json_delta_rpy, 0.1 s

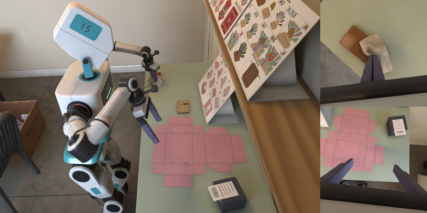R 409 -237 299, 37 0 -93, 0 -100 0, 128. L 312 582 24, 16 21 -96, 82 -58 1, 2. Base. Camera 540 -1167 1171, -9 78 -62, 100 7 -6

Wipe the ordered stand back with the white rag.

{"left": {"position": {"x": -2.6, "y": 18.0, "z": 0.0}, "grip": 0.04}}
